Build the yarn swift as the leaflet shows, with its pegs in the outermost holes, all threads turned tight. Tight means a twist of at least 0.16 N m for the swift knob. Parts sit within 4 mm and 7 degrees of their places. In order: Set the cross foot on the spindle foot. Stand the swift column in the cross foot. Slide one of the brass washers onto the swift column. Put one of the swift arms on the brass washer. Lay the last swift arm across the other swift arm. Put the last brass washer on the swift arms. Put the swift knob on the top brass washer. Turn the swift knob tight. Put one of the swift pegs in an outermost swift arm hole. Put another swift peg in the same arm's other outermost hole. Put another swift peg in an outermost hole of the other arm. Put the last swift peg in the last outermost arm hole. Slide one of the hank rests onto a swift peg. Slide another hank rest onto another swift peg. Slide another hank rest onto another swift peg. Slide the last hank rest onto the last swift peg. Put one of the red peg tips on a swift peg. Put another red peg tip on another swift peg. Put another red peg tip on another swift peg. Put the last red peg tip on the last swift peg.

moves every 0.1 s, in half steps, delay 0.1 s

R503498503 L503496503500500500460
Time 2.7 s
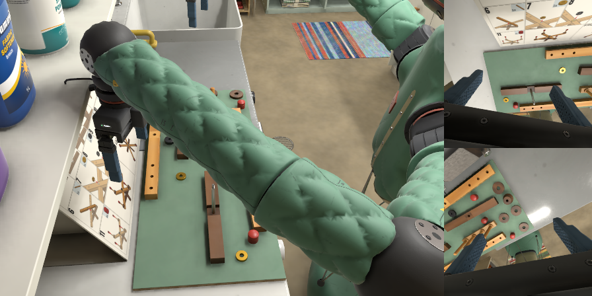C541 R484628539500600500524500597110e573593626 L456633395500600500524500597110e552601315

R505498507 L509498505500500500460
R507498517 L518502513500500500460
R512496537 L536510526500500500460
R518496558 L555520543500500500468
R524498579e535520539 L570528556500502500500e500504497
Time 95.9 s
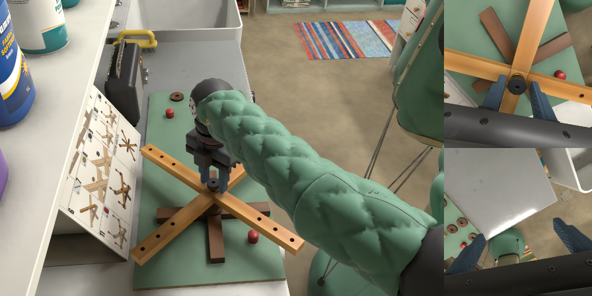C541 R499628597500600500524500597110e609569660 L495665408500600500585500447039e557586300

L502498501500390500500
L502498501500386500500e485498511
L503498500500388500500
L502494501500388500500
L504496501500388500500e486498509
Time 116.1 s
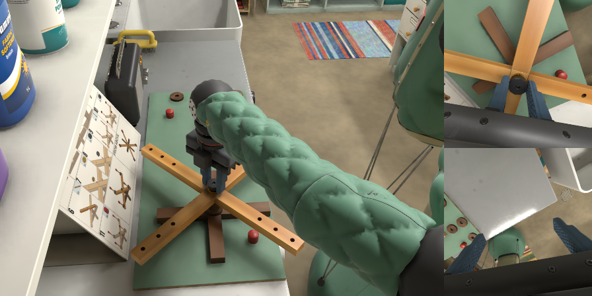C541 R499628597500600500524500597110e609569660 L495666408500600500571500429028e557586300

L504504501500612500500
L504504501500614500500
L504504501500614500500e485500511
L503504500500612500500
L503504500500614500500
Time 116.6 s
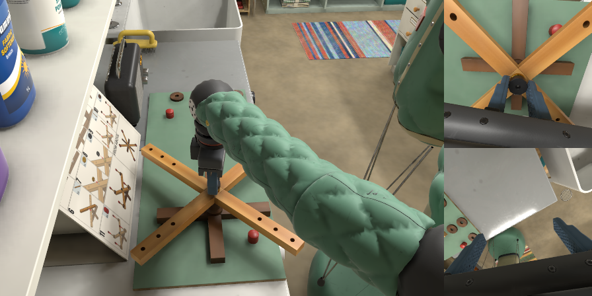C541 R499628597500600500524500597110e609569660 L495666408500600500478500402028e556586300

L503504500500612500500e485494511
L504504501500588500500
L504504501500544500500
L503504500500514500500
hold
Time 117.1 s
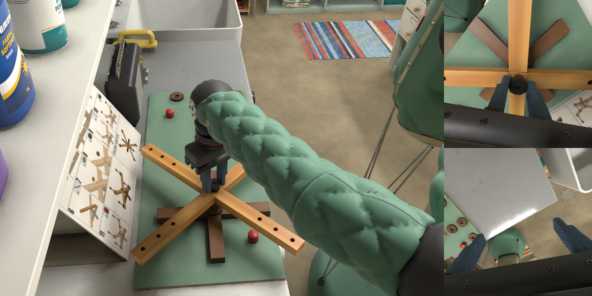C541 R499628597500600500524500597110e609569660 L495666408500600500421500439028e556585300

hold
L503498500
hold
hold
hold
L503496500
hold
hold
hold
L503496500500500500511
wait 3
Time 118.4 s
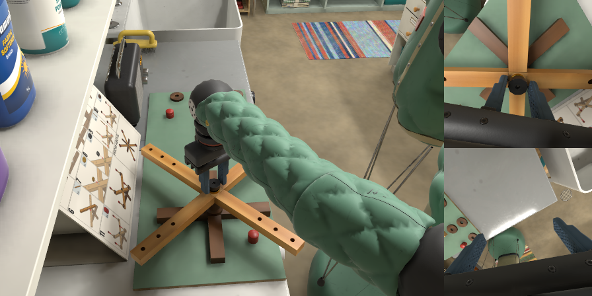C541 R499628597500600500524500597110e609569660 L495666408500600500420500440039e557586300

L502498501500490500500
L503502503500452500500
L503502503500412500500
L502500501500392500500e486500509
L503496500500386500500
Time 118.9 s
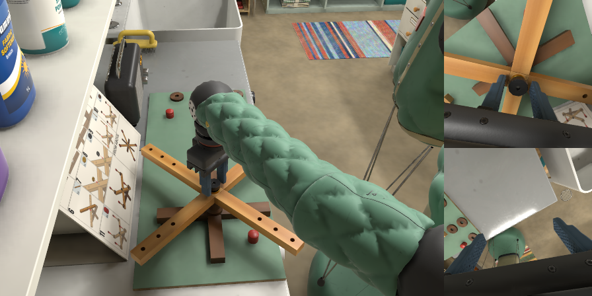C541 R499628597500600500524500597110e609569660 L495667408500600500435500424039e557586300

L503494500499388502500
L503494500499388502500e485496511
L502496501500390500500
L503496503500388500500
L503498503500386500500e488498505
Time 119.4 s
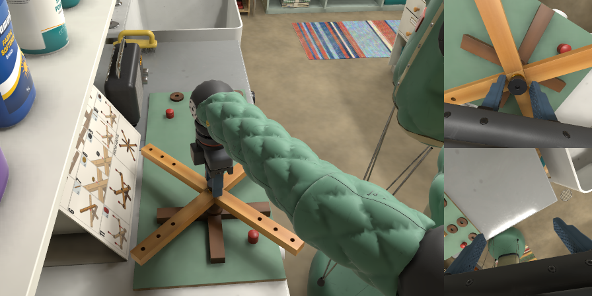C541 R499628597500600500524500597110e609569660 L495666408500600500539500408039e557586300

L502498501500388500500
L503496500500388500500
L503498500500388500500e489498506
L502496501500388500500
L502496501500390500500
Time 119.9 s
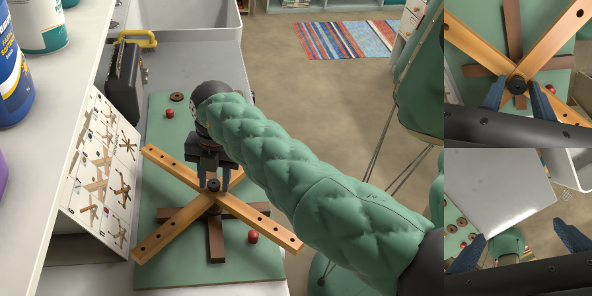C541 R499628597500600500524500597110e609568660 L495667408500600500599500485039e557587300

L504498501500386500500
L503498500500386500500e489494506
L502496501500390500500
L502496501500390500500
L504498501500388500500
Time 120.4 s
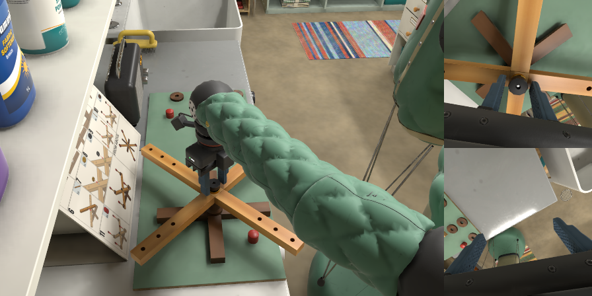C541 R499628597500600500524500597110e609568660 L495666408500600500566500575039e557586300

L503496500500386500500e488500511
L502496501500386500500
L502496501500388500500
L502496501500390500500e488496505
L503498500500388500500
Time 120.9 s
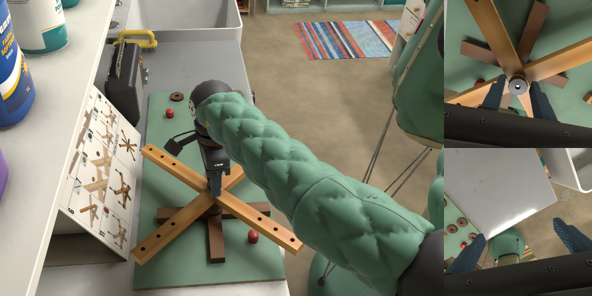C541 R499628597500600500525500597110e609569660 L495666408500600500480500598039e557588300

L503498500500388500500
L504500501500386500500e489500506
L502496501500388500500
L502494501499398502500
L504498501500438500500
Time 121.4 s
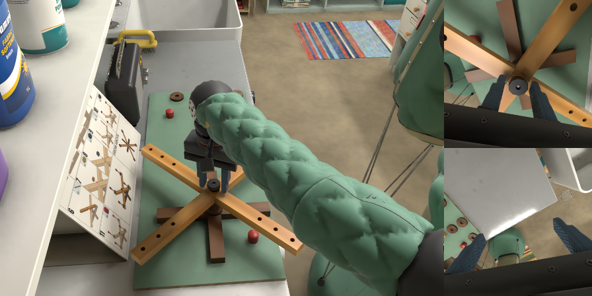C541 R499628597500600500524500597110e609568660 L495666408500600500403500526039e557587300

L504496501500476500500
hold
L502496501499500502460
hold
hold
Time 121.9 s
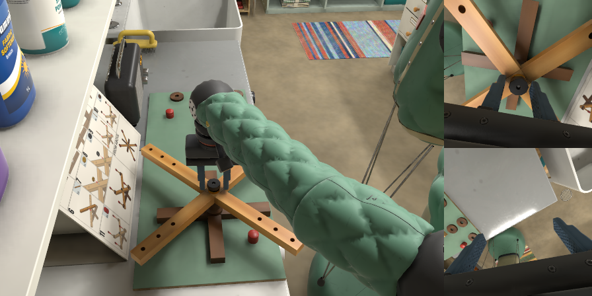C541 R499628597500600500524500597110e609568660 L495666408500600500400500498039e557588300

hold
L503498500500510500500
L503500500500548500500
Re488502495 L503500500500584500500e488494508
L503502500500606500500
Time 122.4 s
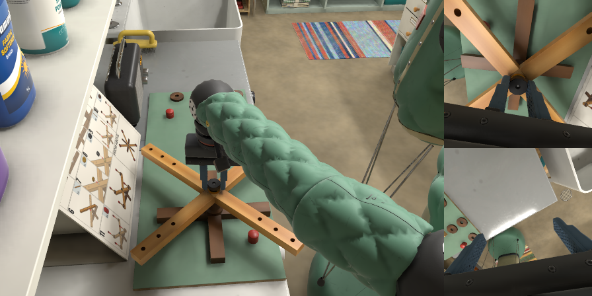C541 R499628597500600500524500597110e609568660 L495666408500600500400500504027e557588300

L503504500500610500500
L503504500500608500500
L503504500500606500500e488496508
L503504500500606500500
L503504500500608500500
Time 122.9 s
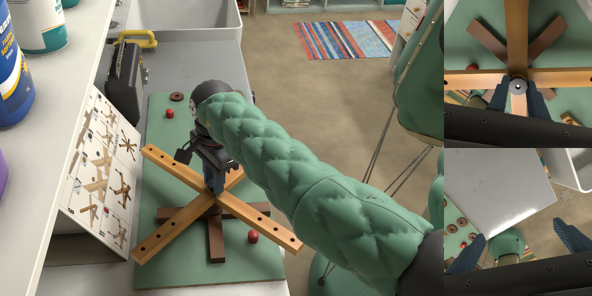C541 R499628597500600500524500597110e609568660 L495667408500600500451500587027e557587300

L503504500500608500500e489494506
L503504500500610500500
L503504500500608500500
L503504500500610500500
L503504500498608499500e486494507
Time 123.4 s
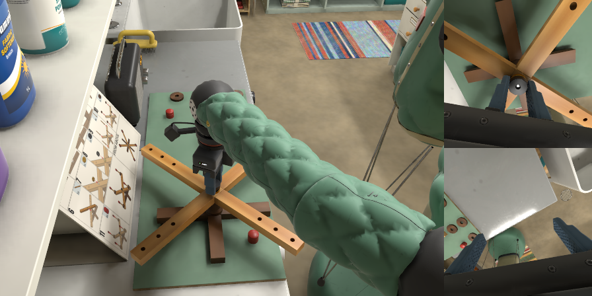C541 R499628597500600500524500597110e609568660 L495667408499600500545500590027e557587300

L503504500498608499500
L503504503500608500500
L504504501500610500500
L504504501500610500500e488494508
L504504501500608500500
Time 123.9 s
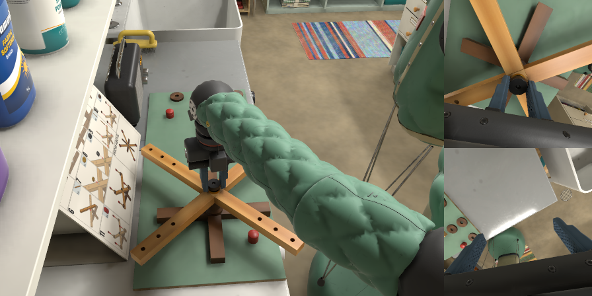C541 R499628597500600500524500597110e609568660 L495667408500600500599500514027e557587300

L504504501498606499500
L504504501498600499500
L504504501500562500500
hold
hold
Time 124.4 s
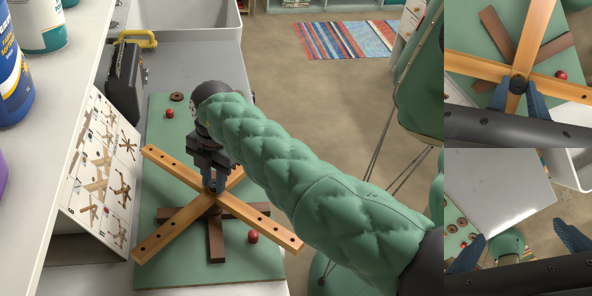C541 R499628597500600500524500597110e609568660 L495667408499600500577500436027e557587300

L504504501500506500500
L504504501500536500500
L504504501498564499500e485492508
L504504501498554499500
hold
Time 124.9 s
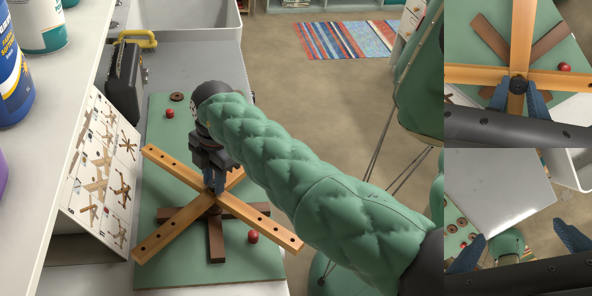C541 R499628597500600500524500597110e609568660 L495667408499600500560500420027e557587300

hold
hold
L503498500500500500500
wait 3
L502498501500500500514
hold
hold
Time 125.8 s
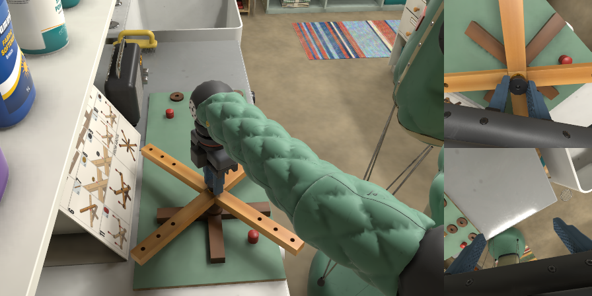C541 R499628597500600500524500597110e609568660 L495667408500600500552500414027e557586300

hold
hold
L504496501
hold
hold
hold
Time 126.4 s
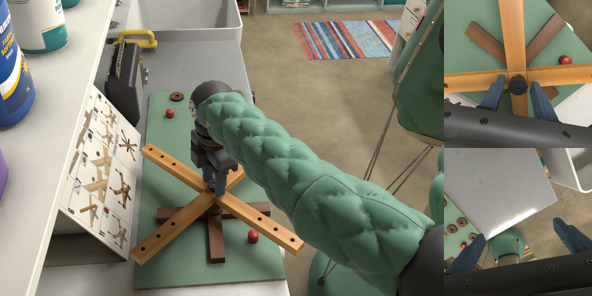C541 R499628597500600500524500597110e609568660 L495667408500600500552500414041e557586300

L502488501500502500500
L503478503
L503458505
L504442514
L503444542500496500500
L502456574500490500500e428466549
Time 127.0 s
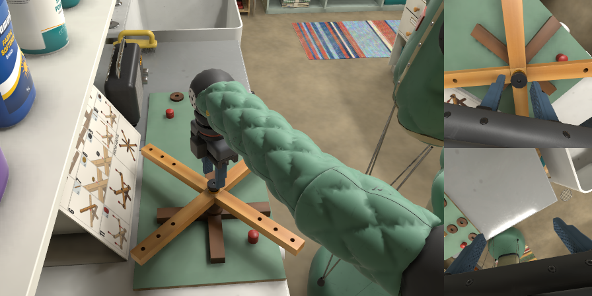C541 R499628597500600500524500597110e609568660 L495659409500600500551500414041e557585300

L502474595498480499500e408462566
L503486603498472499484e400468580
L503498606500466500500e403476583
L503502603502462501500e409478585
L504506602502460501500e411480592
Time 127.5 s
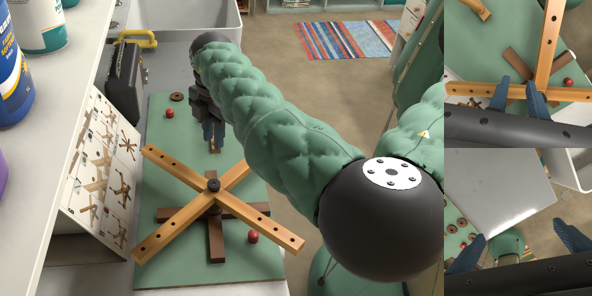C541 R498628597500600500524500597110e609568660 L495654432500600500567499426025e537577315

L504506599500462500500
L504510602500462500500
L502512600502462501500
L501512602502462501500e429496603
L504510602502464501500e434496602
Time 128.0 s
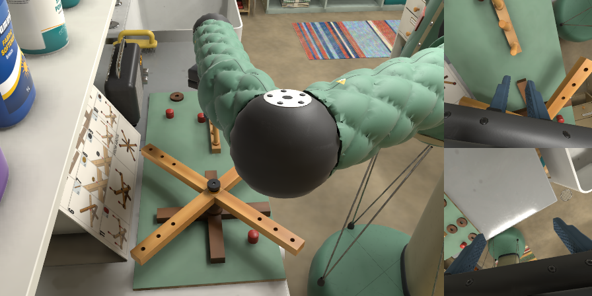C541 R499628597500600500524500597110e609568660 L495656459500600499588500453025e516573338

L502508598500468500500e440498605
L503510593500472500500e447506597
L502508576502482501500e460506582
L504506559503490500500
L503502540
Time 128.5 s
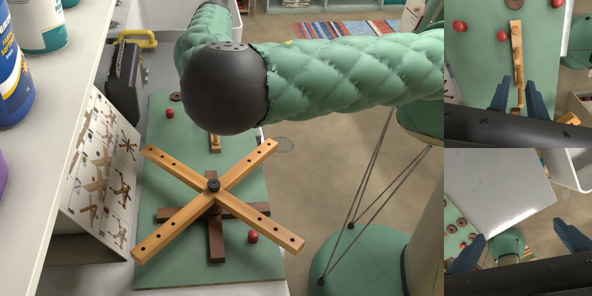C541 R499628598500600500524500597110e609568660 L495660484500600499598500478025e502572362

L501502523
hold
L502498501
hold
hold
